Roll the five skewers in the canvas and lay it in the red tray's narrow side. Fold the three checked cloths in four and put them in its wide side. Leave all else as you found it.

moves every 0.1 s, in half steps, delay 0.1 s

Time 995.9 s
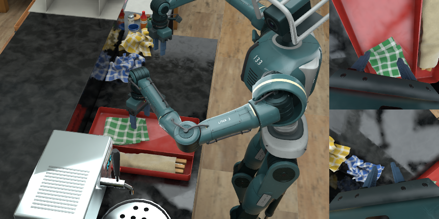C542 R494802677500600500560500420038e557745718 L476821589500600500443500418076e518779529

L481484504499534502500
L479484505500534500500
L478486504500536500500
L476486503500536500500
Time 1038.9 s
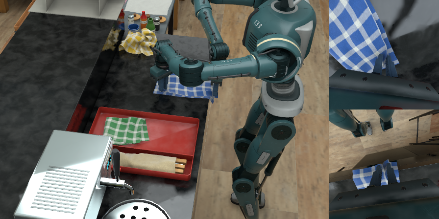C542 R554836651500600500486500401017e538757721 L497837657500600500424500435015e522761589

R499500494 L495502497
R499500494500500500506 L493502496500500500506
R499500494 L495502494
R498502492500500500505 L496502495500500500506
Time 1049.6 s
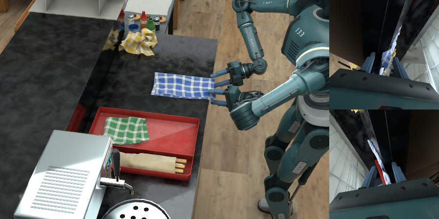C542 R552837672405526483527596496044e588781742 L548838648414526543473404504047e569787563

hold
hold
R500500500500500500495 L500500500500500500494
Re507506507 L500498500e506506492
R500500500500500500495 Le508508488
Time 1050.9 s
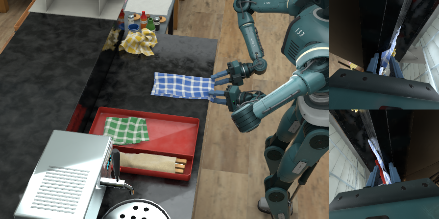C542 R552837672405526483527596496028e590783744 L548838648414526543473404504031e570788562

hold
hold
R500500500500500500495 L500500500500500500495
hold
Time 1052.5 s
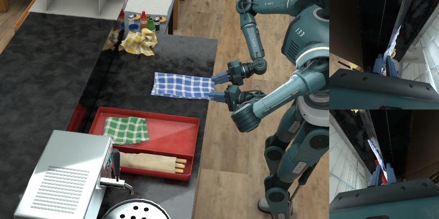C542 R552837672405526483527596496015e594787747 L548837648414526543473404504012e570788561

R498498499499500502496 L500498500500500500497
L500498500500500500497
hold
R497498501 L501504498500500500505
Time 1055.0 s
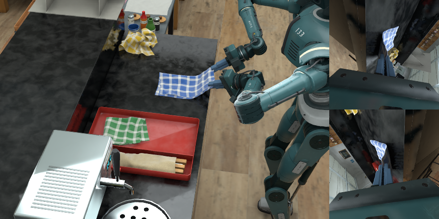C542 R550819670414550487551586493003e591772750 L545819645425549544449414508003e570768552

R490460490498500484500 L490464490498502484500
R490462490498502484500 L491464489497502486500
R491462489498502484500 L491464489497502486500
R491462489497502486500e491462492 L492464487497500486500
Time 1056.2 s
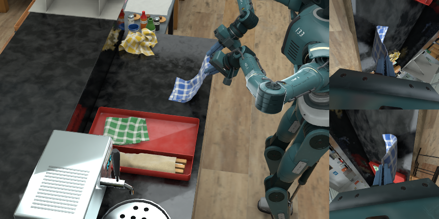C542 R544793660433573487574566490003e585751742 L540795635444570544426434510003e582744538

R492462476498502489500 L492464476498500489500
R492462476498500489500 L492464476499500487500
R492464476498500489500 L492464476499502487500
R494466477500500490500 L494466477498502489500
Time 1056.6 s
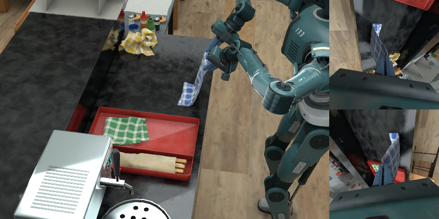C542 R542785654440579487580559488003e583746736 L538787630451575544420441511003e587741534

R496466478500500490500 L495468479500500490500
R496466478500502490500 L496468478500500490500
R496466478498500492500 L496466478498500492500
R496466478497500493500 L496466478498500492500
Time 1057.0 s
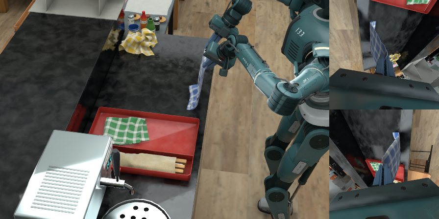C542 R541777649447584487584552488003e581742730 L537780625458579544415448512003e590740532

R499468477497500493500 L497466479498500492500
R499466477500500493500 L499466477497500493500
R499466477500500493500e499474470 L497468476497500493500
R499468477498500492500 L499470477500498493500
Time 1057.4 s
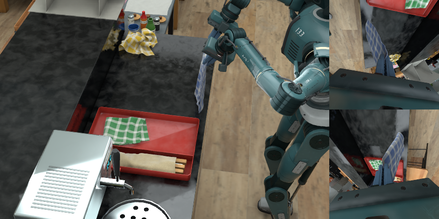C542 R540770644451586486587547487003e581738724 L537772620463582543413453513003e592739530

R497470479497500493500 L499472480500498493500
R498474482497500493500 L498472482497500493500
R500476483498500492500 L497474483497500493500
R500480486500500493500 L497480486498500492500e503488502
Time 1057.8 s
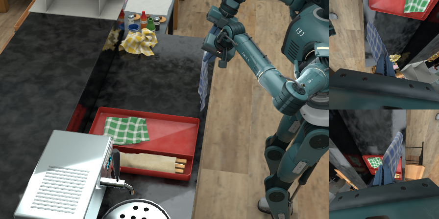C542 R540763639457589485590542487003e580734718 L537765615467584542410458513003e593738530

R501486488499500494500 L500486490498500492500
R499492494 L502492494
R498496499
hold
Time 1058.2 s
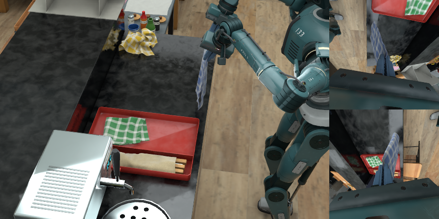C542 R540760637460591485592538487003e580733715 L537762612471586542408463514003e594736531

L498500499
hold
R500500500501500498500 B501501500
B502504500
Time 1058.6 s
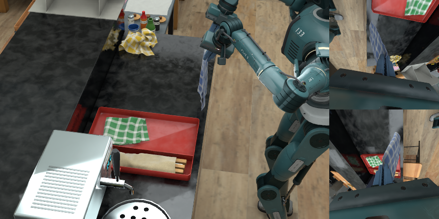C542 R540760637460590484592538487003e580733715 L536762612471586542408463513003e594736531

B503509500
B505515500
B507520501
B509525501
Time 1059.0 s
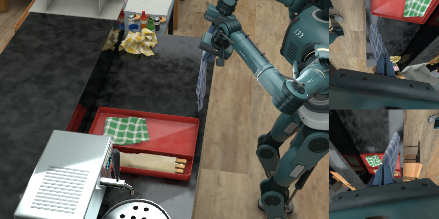C542 R538760634461591485592537487003e578733711 L535762609471586541408463513003e592736527

B510529501
B511532500
B512534501
L500500500 B512535501
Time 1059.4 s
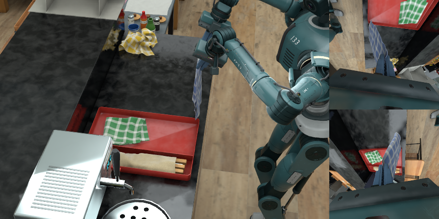C542 R532760622461591485592537487003e572733699 L529762597471586541408463513003e586736515

B512535501
B512534500
B512532501
B511529501
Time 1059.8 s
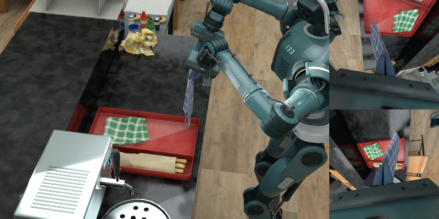C542 R525760607461591485592537487003e565733685 L521762582471586542408463513003e579736501

B509526501
B507521500
B506517500
B504511500
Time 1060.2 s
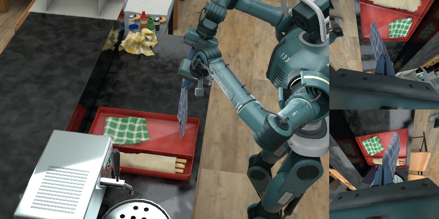C542 R519760595461591485592537487003e559733673 L515762571471586542408463513003e573736490

B502506500
hold
hold
hold
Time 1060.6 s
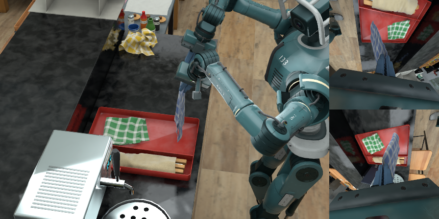C542 R517760592461591485592537487003e557733670 L514762568471586541408463513003e572736487

hold
hold
hold
hold
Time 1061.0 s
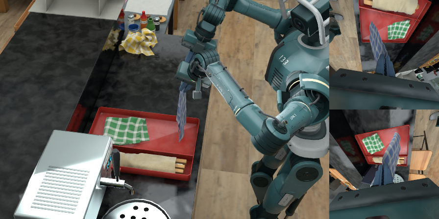C542 R517760593461591485592537487003e557733670 L514762568471586541408463513003e572736487

hold
hold
hold
hold
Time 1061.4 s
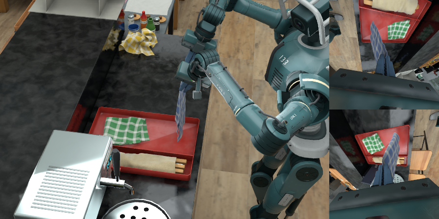C542 R517760592461591485592537487003e557733670 L514762568471586541408463513003e572736487

hold
R499504502 L499504502
R498508503497500501500 L499506502
R499512504 L498510503497500501500
R499514504 L497512505
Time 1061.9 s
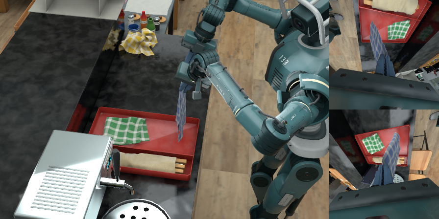C542 R517761593461591484592537487003e557733671 L514763568471586541408463513003e571736487

R497518505497498501500 L498514506
R496518507 L497516505497500501500
R494518505 L495516504
R493518503497500501500 L495516504
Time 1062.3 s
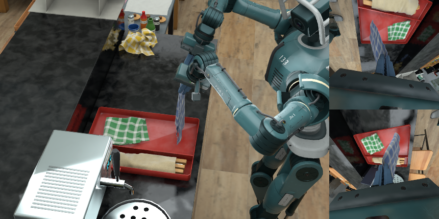C542 R517764594461590482592538487003e556736674 L513766569470587540408463513003e570736487

R492520502499500502500 L492518502499500502500
R488520504501500503500 L486518503501500503500
R483520503501500503500 L483520503501500503500
R479520503501500503500 L479522503501500503500
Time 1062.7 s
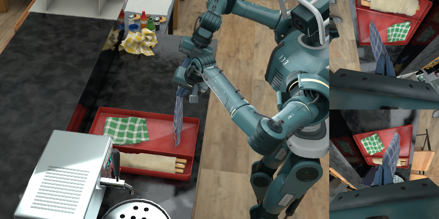C542 R515768595459590482591539487003e556739675 L511770570470587539409462514003e569737488

R478522504501500503500 L478522504501500503500
R478522504501500503500 L478520504501500503500
R478522504499500504500 L478522504501498506500
R478522504501500506500 L479522503501498506500
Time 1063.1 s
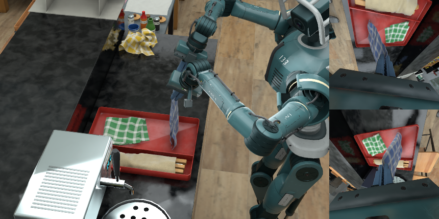C542 R510773595458589482591540487003e555742675 L506774571468586539409460514003e567739489

R478522504 L479522503501500506500
R476524503501500503500 L476524503e492504504
R476524503499500504500 L475524505501500503500e491502506
R476524503501500506500 L475524505501500506500e491506506
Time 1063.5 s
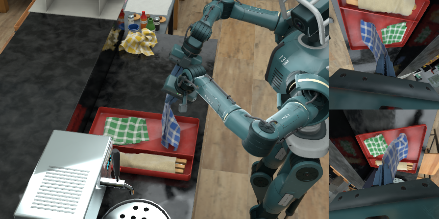C542 R505778596455588482589543487003e554745675 L501780571465585540411457513003e565740490

R477526506501500506500 L476526503501500506500e491508506
R475526505501500506500 L476526503501500506500e491506506
R475524505 L475526505501500506500
R475524505499500504500 L475524505
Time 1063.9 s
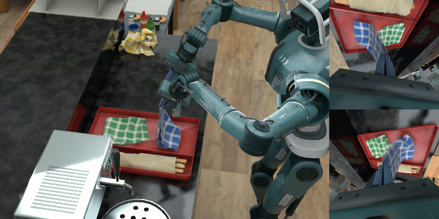C542 R499784597452586483587547488003e554748676 L496785572461583540413453513003e563741491

R475526505501500506500 L475524505501500506500
R473526504501500506500 L475524505
R474524502501500506500 L474524502501500506500
R475524505 L473524504
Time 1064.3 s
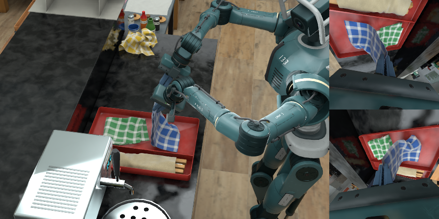C542 R494789598449584483586550488003e553751675 L490791573459582541414450512003e561743493

R475524505499500504500 L475524505501500506500
R475522505501500506500 L478522504
R478522504501500506500 L478522504502500504500
R479520503501500506500e499504497 L476520503501500506500
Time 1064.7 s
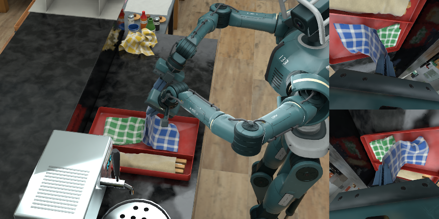C542 R488795599446583483584553488003e553754674 L485796574456580541416447512003e558746495

R478520504499500504500 L476520503
R478516504499500504500 L479518503499500504500
R479518503501500506500 L481516504501500506500
R482516502 L481514504501500506500
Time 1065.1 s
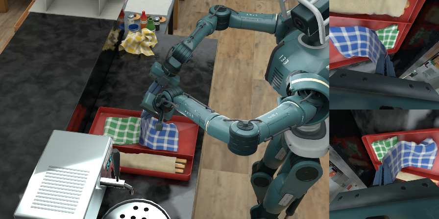C542 R483799599443581483582556488003e553756673 L479801574454578541418445512003e556748497

R482512502501500506500 L482512502501498506500
R482510505 L483512503
R483510503501500503500 L483510503501500503500
R483510503501500503500 L483508503502500504500
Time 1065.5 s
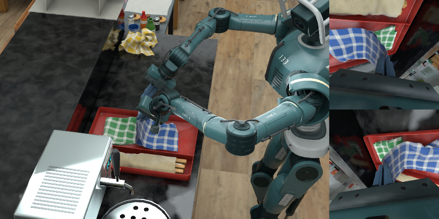C542 R479802600440579484580559489003e553758672 L475804575451577541419442512003e554749499

R484510502501500503500 L484508502501500503500e494500508
R486508503501500503500 L484508502501500503500e493498510
R486506503501500503500 L486506503501500503500
R486506503501500503500 L489506502501500503500
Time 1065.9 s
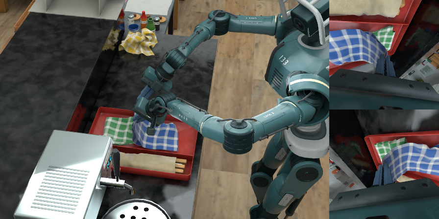C542 R476804600439578484579560489003e552760671 L472806576449575542421440511003e552750501

R490506500501500503500 L489504502501500503500
R493502500 L492504502501500503500
hold
R500500500 L498500499
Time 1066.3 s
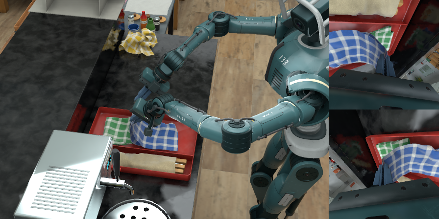C542 R473805601438577485578561489003e552761670 L470807576448574542422439511003e551751502

hold
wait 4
R502500501 L503500499
hold
hold
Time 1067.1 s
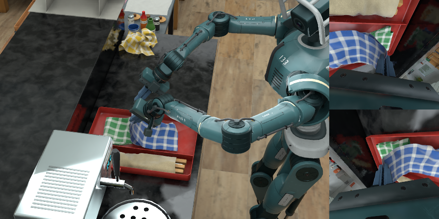C542 R473805601438577485578561489003e552761670 L470807576448574542422438511003e551751502

hold
R496500502 L496500502
R492502502501500503500 L492502502
R487502501 L489504502499500502500
R486504503 L486502503501500503500
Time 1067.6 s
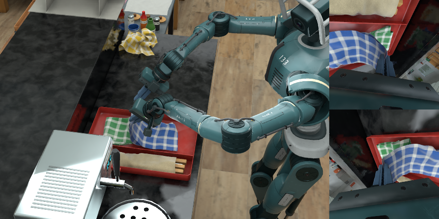C542 R472806601437576485578562489003e552761670 L469807576448574542422438511003e551751502

R483502503499500502500 L483502503501500503500
R483502503501500503500 L482504502
R483504503 L483504503
R483504503 L483502503501500503500
